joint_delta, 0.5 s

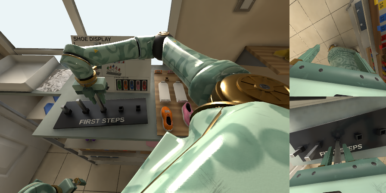R joints 95 36 -87 101 -131 111 75, 504 -158 912, 0 -1 -100, -72 -69 0, 32. L joints 7 -3 -11 106 42 -129 56, 376 166 660, 0 0 -100, 0 -100 0, 110. Torso joints 268. Base. Head -50 49. Camera 146 -59 1299, 42 -50 -76, -76 -65 0

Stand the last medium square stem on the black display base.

R578503512503538567467512 B500500500
